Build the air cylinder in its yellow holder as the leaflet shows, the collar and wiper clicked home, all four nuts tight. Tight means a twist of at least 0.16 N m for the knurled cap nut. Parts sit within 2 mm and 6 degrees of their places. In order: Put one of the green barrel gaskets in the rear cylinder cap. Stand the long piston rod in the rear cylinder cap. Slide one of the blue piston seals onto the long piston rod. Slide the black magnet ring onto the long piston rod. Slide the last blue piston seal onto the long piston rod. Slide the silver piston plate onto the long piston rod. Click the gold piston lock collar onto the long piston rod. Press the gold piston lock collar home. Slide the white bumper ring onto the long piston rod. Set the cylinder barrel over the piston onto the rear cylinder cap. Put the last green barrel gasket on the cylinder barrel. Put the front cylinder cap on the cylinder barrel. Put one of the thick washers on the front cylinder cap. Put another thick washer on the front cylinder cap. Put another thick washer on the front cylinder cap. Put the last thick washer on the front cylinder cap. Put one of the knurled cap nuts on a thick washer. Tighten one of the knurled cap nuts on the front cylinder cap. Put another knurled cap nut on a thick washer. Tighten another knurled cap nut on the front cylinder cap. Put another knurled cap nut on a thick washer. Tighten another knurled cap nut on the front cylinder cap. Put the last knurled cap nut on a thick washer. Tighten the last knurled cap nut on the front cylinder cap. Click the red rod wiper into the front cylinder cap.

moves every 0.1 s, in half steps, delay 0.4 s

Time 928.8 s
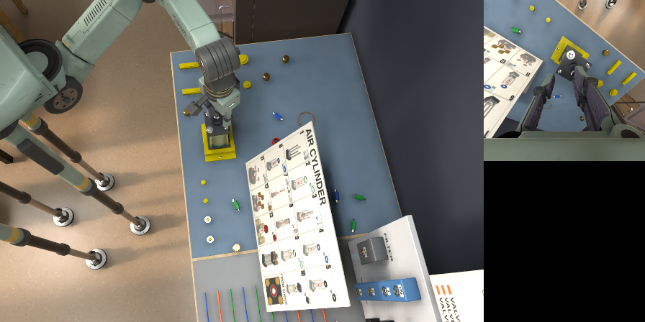C571 R492726353500600500430500572034e449686427

R480548393497458500500e545528421
R481550397497460500500
R483554401499462499500
R485568415500468500500
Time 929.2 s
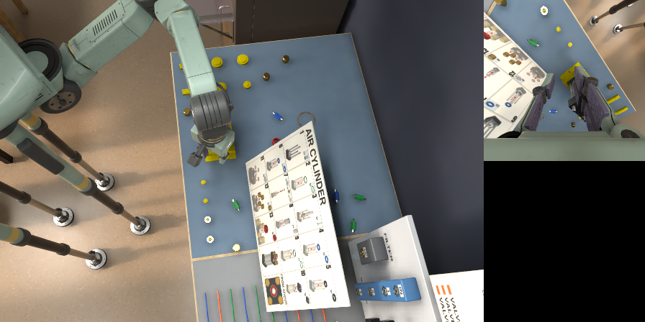C571 R488736331500600501412500548034e460690412

R488580432500474500500
R494578460499484499500
R499562484
R501536499
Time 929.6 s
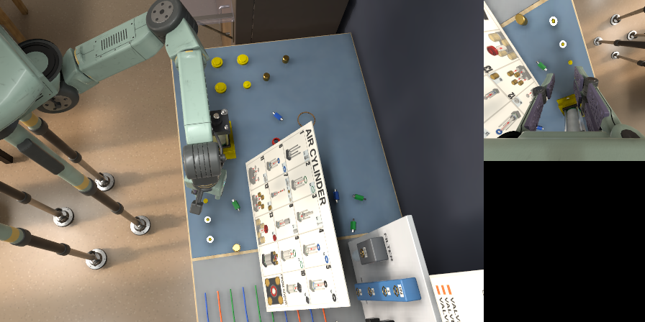C571 R484749307500600501402500519034e466692396

hold
R500502500
hold
R500504500
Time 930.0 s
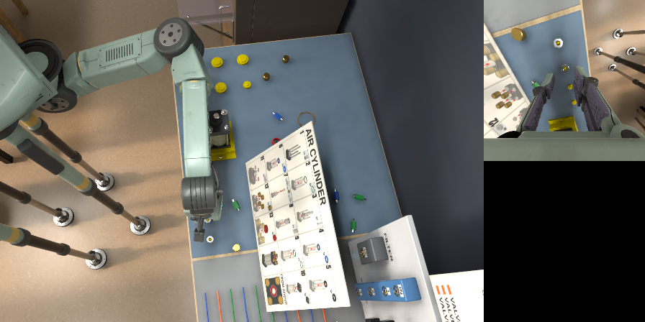C571 R483761302500600501401500512034e469697391

R500522503
R500542503
R499550501
R497544500499500501478
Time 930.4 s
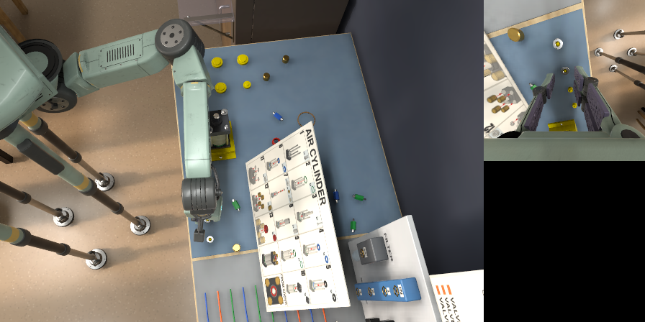C571 R483762302500600500401500512034e469698391

R499528501
hold
R500502500
hold
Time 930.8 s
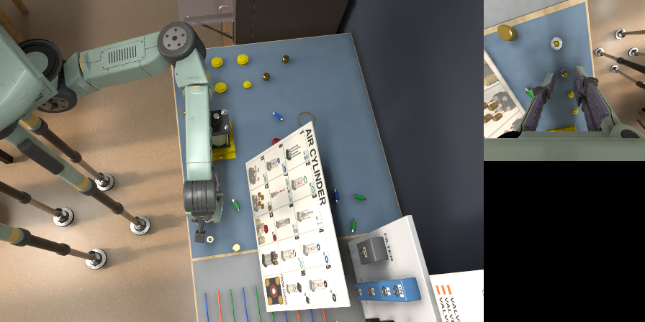C571 R483770302500600500401500512034e470702391

hold
hold
hold
hold
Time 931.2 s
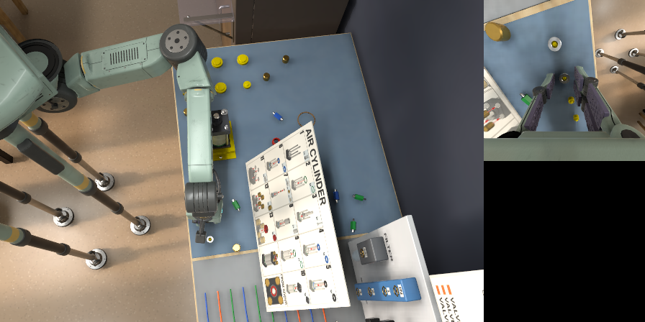C571 R483773303500600500401500512033e470703392

hold
hold
R500488500
R499474504500498500500
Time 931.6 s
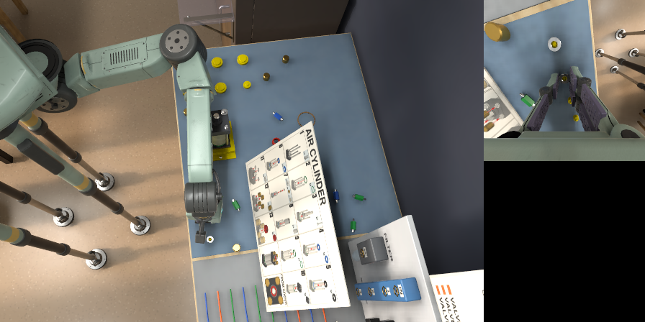C571 R483773303500600500401500512017e470703392

R493452527500492500500
R486436551500486500500
R479432572500480500500e473464569
R475436582501476501500e475490579
R475438588501476501500e471496584
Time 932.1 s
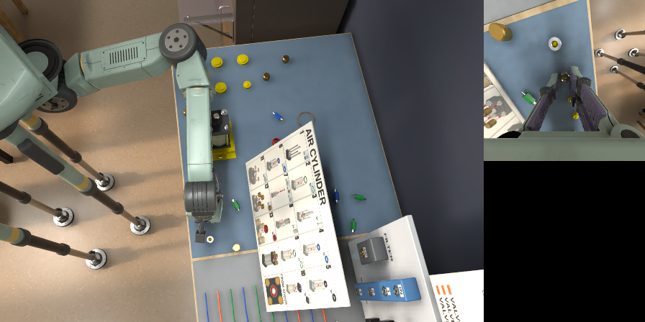C571 R482769303500600500401500511017e469700394

R475438591501474501500e461484582
R476438589501474501500
R476440589501474501500
R481440593503474503500
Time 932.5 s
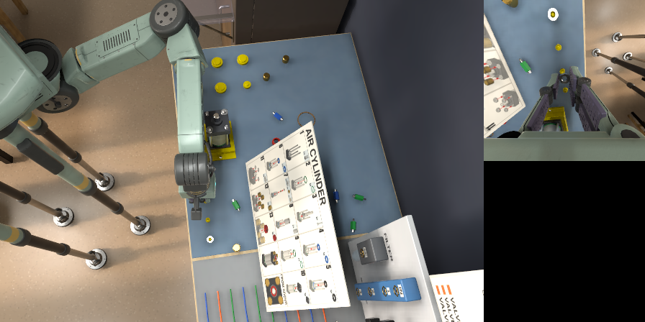C571 R478755318501600499400501496017e463696411

R488440595501474501500
R499444598501472501500
R512454596501472501500
R537470590500472503500
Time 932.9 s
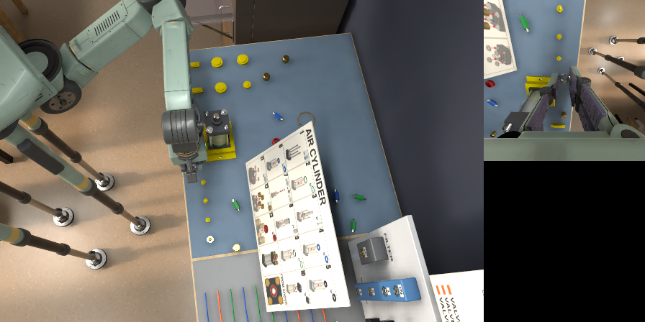C571 R472741339501600499403501475017e452690427

R557488582501474501500
R553506558501482501500
R536516535503490500500
R517514514501494499500
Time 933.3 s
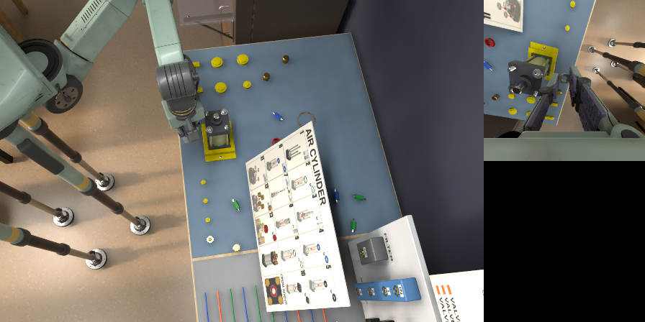C571 R473731357501600499409500459017e439688441

hold
hold
R500500500
hold
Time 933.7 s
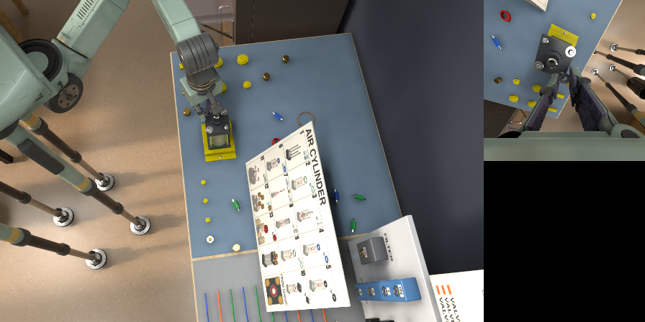C571 R483733368499600500414500449017e437690444

R499502501
R499506501
R499512501
R500518500
R500518500
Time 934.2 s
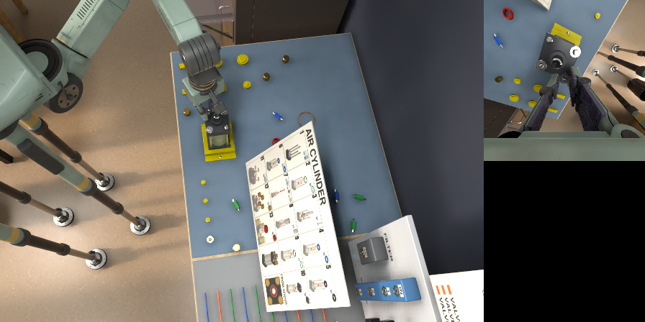C571 R483733368500600500415500448017e437690444

R500516500
R500510500
hold
hold
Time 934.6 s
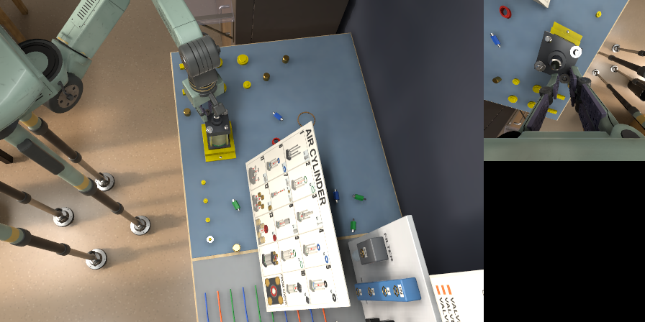C571 R483737368500600500415500448017e437691444

hold
R500500500500500500514
R500500500500500500507
hold
hold
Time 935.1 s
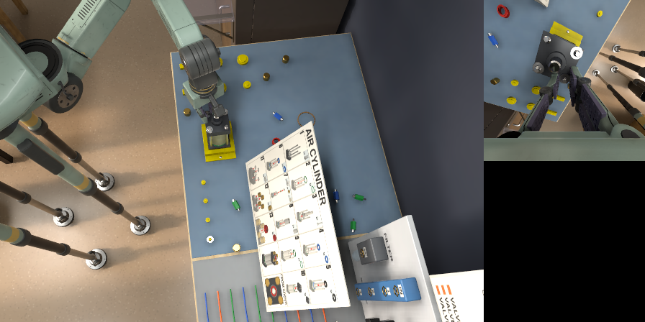C571 R483738368500600500415500448017e437692445

hold
hold
hold
R501474501
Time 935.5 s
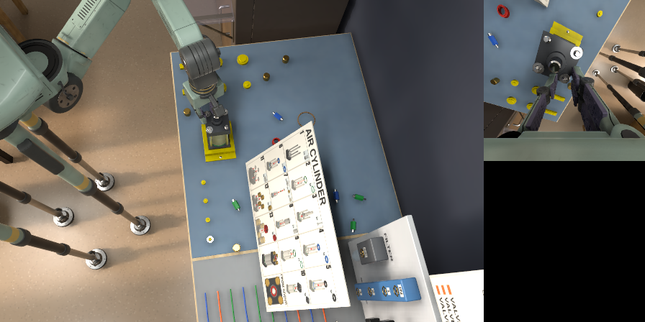C571 R483738368500600500415500448025e437692445

R501448499500500500509
R501428482500498500500
R500432460500496500500
R501466431500492500500
R501512411500488500500e558502442
R502542401500486500500e573526437
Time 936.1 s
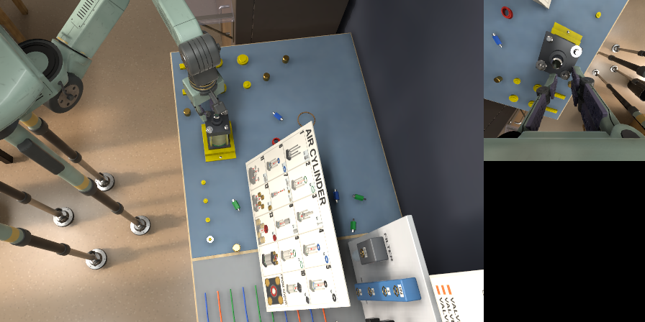C571 R483729367500600500415500447028e437688442

R502550398500486500500e566522433
R501550400500486500500e555512430
R501550400500486500500e559530426
R502550401497486500500e556536423
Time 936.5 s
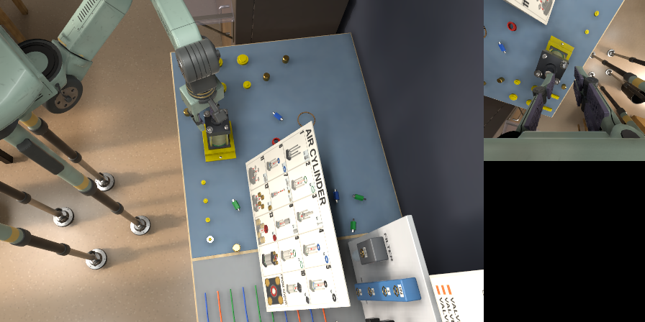C571 R483728350500600500419500441034e447686431

R502552401497486500500e546526422
R501552400499486499500
R501550402499486499500
R502550401499486499500
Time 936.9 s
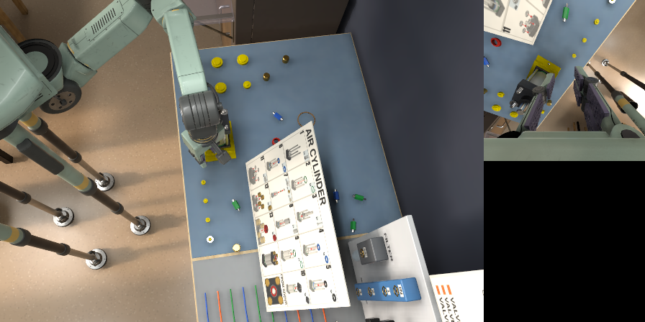C571 R484738329499600501426500433034e460691415

R502550401499486499500
R502548404499488499500
R502548409499488499500
R504546434499492499500
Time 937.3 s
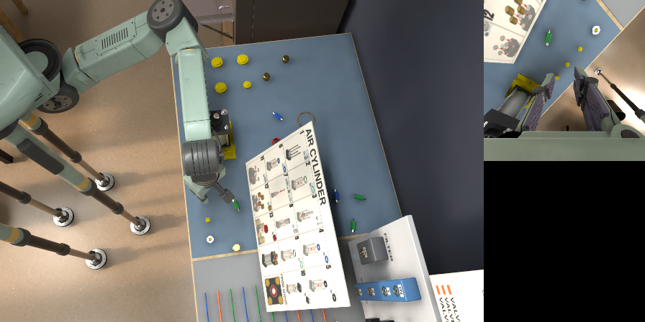C571 R484748311499600500432500427034e467694396

R503542460499494499500
R503524486
hold
R500500500
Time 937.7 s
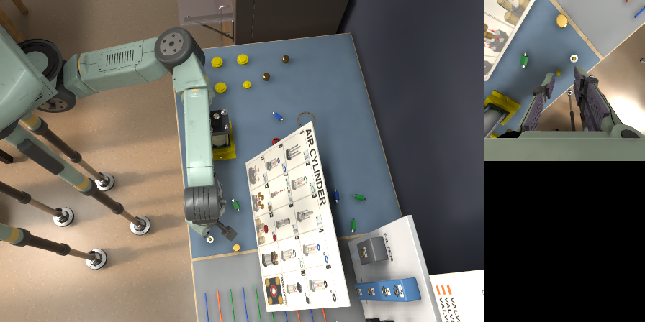C571 R485758292499600501439500421034e470699379

hold
R500504500
R500522500
R499540501
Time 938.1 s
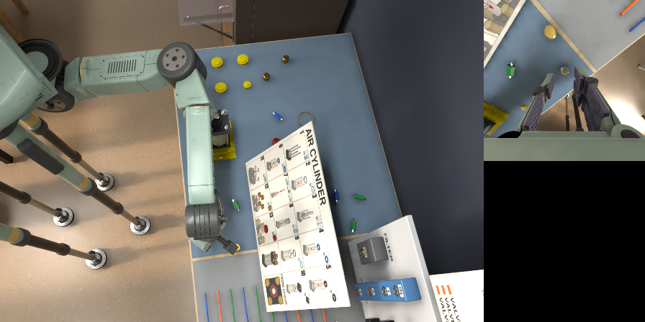C571 R485762288500600500440500420034e470700377

R499550501
R499544501499500501478
R499528501
hold
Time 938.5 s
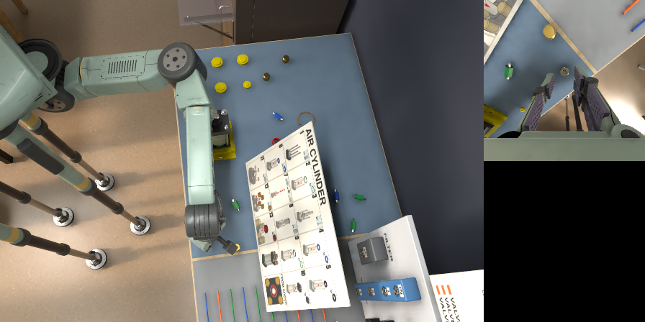C571 R485766288500600500440500420034e471702378

R500502500
hold
hold
R500488500
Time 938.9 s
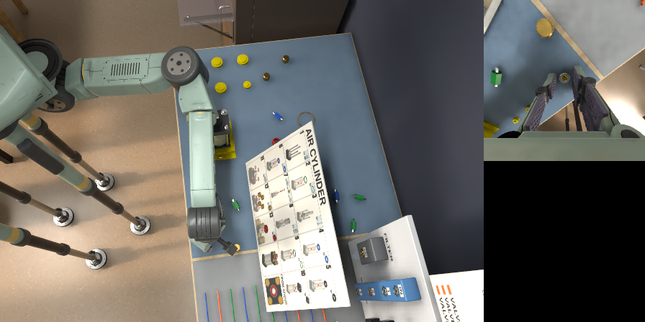C571 R484773289499600500440499420021e472705378

R501474504
R506454528500496500500
R510442555500490500500
R515438579500488500500
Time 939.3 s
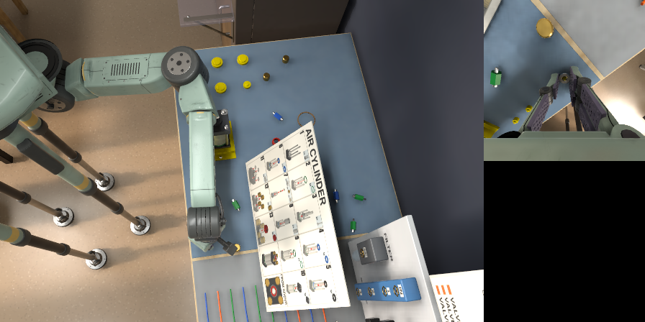C571 R484771289499600500440499420018e472705378

R516444592500486500500
R516446595501486501500
R516446595501484501500
R517446596501484501500
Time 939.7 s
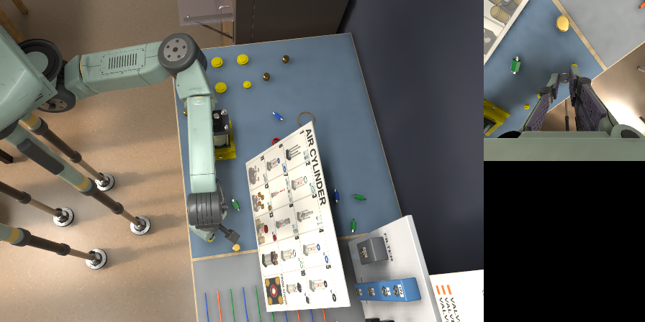C571 R487759301500600499446499416018e470698388

R516448595501486501500e468482575
R516446598501486501500e465484572
R516446598501484501500
R517448596501484501500
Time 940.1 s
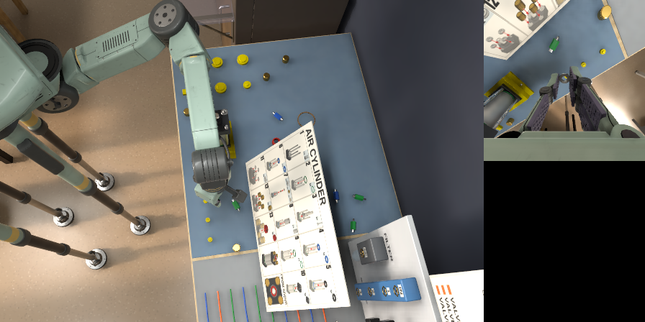C571 R490748321500600499455499411018e464692406

R517448596503484500500
R517448596503486500500
R516456589501486501500
R513486564500490500500
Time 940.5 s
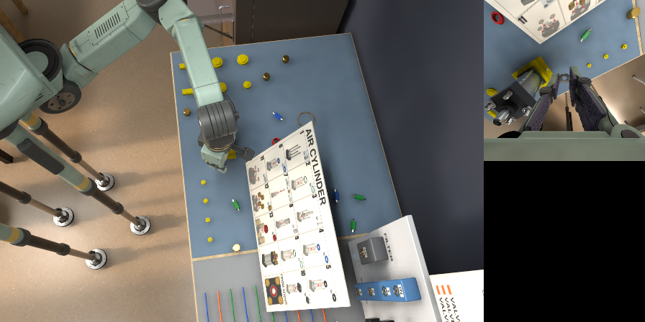C571 R493738339500600499464499407018e456689421

R507516535500494500500
R501522513
hold
hold
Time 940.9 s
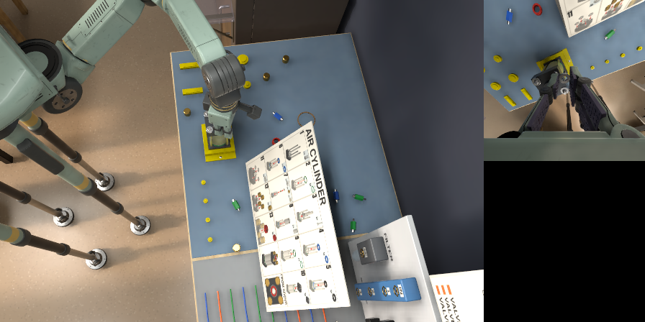C571 R496731357500600499474499404018e447686431

hold
R500504500
R499506499
R499512499
R499518499
